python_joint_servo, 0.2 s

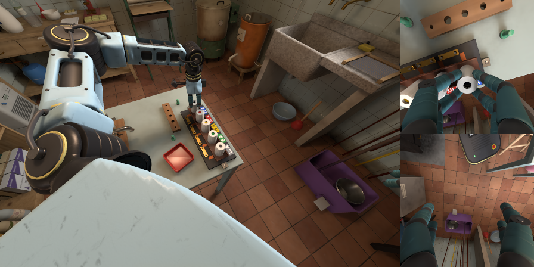R joints 113 77 -91 117 105 -106 -25, 388 -321 255, 0 0 -100, 38 93 0, 112, tips 19 -66 131, 19 66 131, -19 66 131, -19 -66 131. L joints 109 62 -121 98 -83 75 73, 482 333 89, 0 0 -100, 76 65 0, 16, tips 19 16 130, 19 -16 130, -19 -15 130, -19 15 130. Torso joints 711. Base. Head 35 57. Camera 110 40 547, 44 31 -84, 57 -82 0
right.servo_j([1.970, 1.341, -1.588, 2.047, 1.827, -1.857, -0.442])
right.gripper.move(0.112)
right.move_thumb(0.019, -0.066, 0.131)
right.move_index(0.019, 0.066, 0.131)
right.move_middle(-0.019, 0.066, 0.131)
right.move_ring(-0.019, -0.066, 0.131)
left.servo_j([1.909, 1.086, -2.114, 1.709, -1.448, 1.313, 1.273])
left.gripper.move(0.016)
left.move_thumb(0.019, 0.016, 0.130)
left.move_index(0.019, -0.016, 0.130)
left.move_middle(-0.019, -0.015, 0.130)
left.move_ring(-0.019, 0.015, 0.130)
torso.move(0.711)
base.move(0.000, 0.000, 0.000)
head.move(0.610, 0.995)

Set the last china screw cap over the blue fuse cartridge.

right.servo_j([1.969, 1.341, -1.589, 2.047, 1.826, -1.855, -0.443])
left.servo_j([1.890, 1.086, -2.094, 1.709, -1.458, 1.318, 0.650])
left.gripper.move(0.002)
left.move_thumb(0.018, 0.007, 0.127)
left.move_index(0.019, -0.002, 0.124)
left.move_middle(-0.019, -0.002, 0.125)
left.move_ring(-0.019, 0.002, 0.125)
